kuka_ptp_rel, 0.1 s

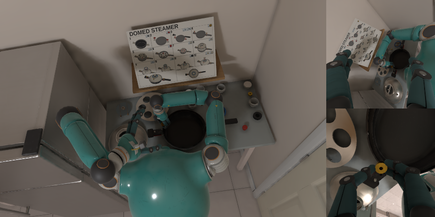R joints 95 37 -63 111 -89 99 51, 374 -12 964, -3 -2 -100, -73 -68 3, 18, tips 0 -19 145, 12 16 146, -12 17 146. L joints 161 48 -24 117 -68 110 -48, 103 10 1434, 70 -55 -45, -67 -29 -68, 126, tips 0 75 145, 12 -74 147, -12 -74 147. Torso joints 459. Base. Camera -279 -93 2178, 53 5 -85, -11 -99 -12

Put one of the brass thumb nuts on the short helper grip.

R: PTP_REL {A1 2.18, A2 -2.38, A3 -1.49, A4 -1.21, A5 0.92, A6 -1.30, A7 5.42}
R: GRIP(3.4)
L: PTP_REL {A1 -0.03, A2 -0.05, A3 -0.06, A4 -0.03, A5 -0.08, A6 -0.02, A7 -0.05}
